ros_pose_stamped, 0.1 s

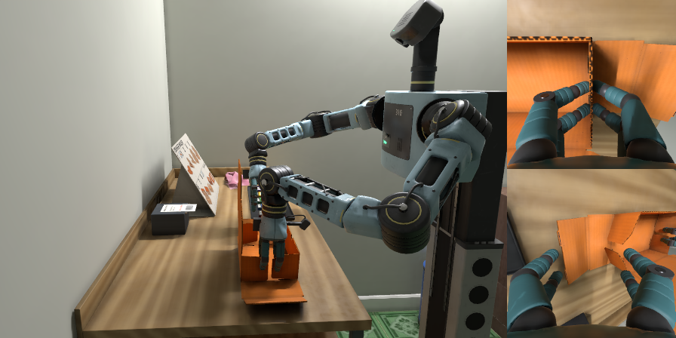R 494 -165 93, -2 50 -87, -2 87 50, 89, tips 19 -53 131, 19 53 131, -19 53 131, -19 -53 131. L 485 177 45, 7 0 -100, -2 100 0, 0, tips 18 6 130, 19 -8 126, -19 -7 126, -19 7 127. Base. Camera 555 1059 490, -3 -98 -22, -100 3 -1
right_pose: {position: {x: 0.4939, y: -0.1655, z: 0.0930}, orientation: {x: 0.012, y: -0.966, z: -0.258, w: 0.005}}
right_gripper: {position: 0.0894}
right_thumb: {thumb_x: 0.0185, thumb_y: -0.0531, thumb_z: 0.1311}
right_index: {index_x: 0.0186, index_y: 0.0525, index_z: 0.1312}
right_middle: {middle_x: -0.0186, middle_y: 0.0533, middle_z: 0.1311}
right_ring: {ring_x: -0.0186, ring_y: -0.0531, ring_z: 0.1308}
left_pose: {position: {x: 0.4855, y: 0.1769, z: 0.0449}, orientation: {x: -0.012, y: 0.999, z: 0.002, w: 0.033}}
left_gripper: {position: 0.0000}
left_thumb: {thumb_x: 0.0183, thumb_y: 0.0062, thumb_z: 0.1300}
left_index: {index_x: 0.0186, index_y: -0.0078, index_z: 0.1255}
left_middle: {middle_x: -0.0186, middle_y: -0.0068, middle_z: 0.1255}
left_ring: {ring_x: -0.0186, ring_y: 0.0072, ring_z: 0.1269}
base: {forward: 0.0000, left: 0.0000, turn_left: 0.000}

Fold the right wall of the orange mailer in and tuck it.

right_pose: {position: {x: 0.4953, y: -0.1657, z: 0.0869}, orientation: {x: 0.015, y: -0.966, z: -0.258, w: 0.004}}
right_gripper: {position: 0.0898}
right_thumb: {thumb_x: 0.0185, thumb_y: -0.0526, thumb_z: 0.1309}
right_index: {index_x: 0.0186, index_y: 0.0528, index_z: 0.1312}
right_middle: {middle_x: -0.0186, middle_y: 0.0535, middle_z: 0.1310}
right_ring: {ring_x: -0.0186, ring_y: -0.0534, ring_z: 0.1307}
left_pose: {position: {x: 0.4855, y: 0.1767, z: 0.0443}, orientation: {x: -0.012, y: 0.999, z: 0.001, w: 0.034}}
left_thumb: {thumb_x: 0.0178, thumb_y: -0.0025, thumb_z: 0.1262}
left_index: {index_x: 0.0186, index_y: 0.0026, index_z: 0.1201}
left_middle: {middle_x: -0.0186, middle_y: 0.0048, middle_z: 0.1195}
left_ring: {ring_x: -0.0186, ring_y: -0.0051, ring_z: 0.1206}
base: {forward: 0.0000, left: 0.0001, turn_left: 0.000}
